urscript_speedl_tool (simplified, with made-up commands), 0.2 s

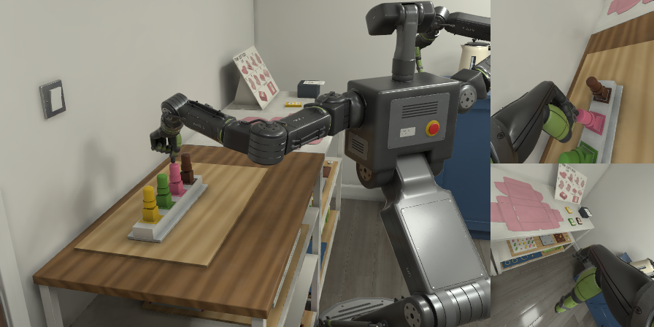R 612 394 1925, 0 100 0, -34 0 94, 96, tips 15 -12 123, 21 106 124, 4 106 125, -13 107 122, -28 104 102. L -239 548 1448, -2 100 5, 49 5 -87, 0, tips 21 -44 80, 18 -45 123, 6 -43 74, -10 -40 66, -22 -39 60. Base. Camera 707, -1 36 93, 100 3 0

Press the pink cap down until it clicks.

right: speedl(in_tool([0.000, -0.001, 0.000, 0.00, 0.00, 0.00]), a=5)
right: rq_move(0)
right: set_thumb([0.000, 0.000, 0.000])
right: set_index([0.000, 0.000, 0.000])
right: set_middle([0.000, 0.000, 0.000])
right: set_ring([0.000, 0.000, 0.000])
right: set_little([0.000, 0.000, 0.000])
left: speedl(in_tool([0.000, 0.001, -0.001, 0.00, 0.00, 0.00]), a=5)
left: rq_move(255)
left: set_thumb([0.000, 0.000, 0.000])
left: set_index([-0.001, -0.001, 0.004])
left: set_middle([0.000, 0.000, 0.000])
left: set_ring([0.000, 0.000, 0.000])
left: set_little([0.000, 0.000, 0.000])
set_base([0.000, 0.000, 0.00])
